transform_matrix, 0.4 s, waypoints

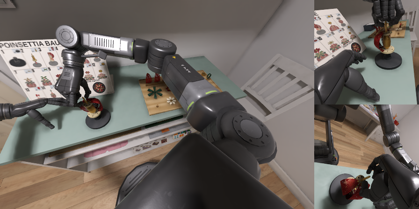R 484 -28 949, -4 8 -100, -65 76 9, 11, tips 17 27 107, 18 63 107, 7 44 67, -10 41 60, -22 40 55. L 563 85 861, -37 -39 -84, -31 91 -29, 96, tips 15 12 123, 21 -106 124, 4 -106 125, -13 -107 122, -28 -104 102. Base. Head -43 49. Camera 100 -52 1309, 40 -44 -80, -67 -74 7
right matrix: -0.763 -0.645 -0.044 0.484 -0.646 0.759 0.079 -0.028 -0.018 0.088 -0.996 0.949; gripper: 0.011; thumb: 0.017 0.027 0.107; index: 0.018 0.063 0.107; middle: 0.007 0.044 0.067; ring: -0.010 0.041 0.060; little: -0.022 0.040 0.055
left matrix: -0.879 -0.306 -0.366 0.563 -0.153 0.907 -0.391 0.085 0.451 -0.288 -0.845 0.861; gripper: 0.096; thumb: 0.015 0.012 0.123; index: 0.021 -0.106 0.124; middle: 0.004 -0.106 0.125; ring: -0.013 -0.107 0.122; little: -0.028 -0.104 0.102
base: 0.000 0.000 0.000
head: -0.742 0.855

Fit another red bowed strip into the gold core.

right matrix: -0.763 -0.645 -0.044 0.486 -0.646 0.759 0.079 -0.030 -0.018 0.088 -0.996 0.953; gripper: 0.013; index: 0.018 0.066 0.108; middle: 0.007 0.044 0.073; ring: -0.010 0.040 0.065; little: -0.022 0.039 0.059
left matrix: -0.879 -0.306 -0.365 0.563 -0.153 0.907 -0.392 0.086 0.451 -0.289 -0.844 0.861
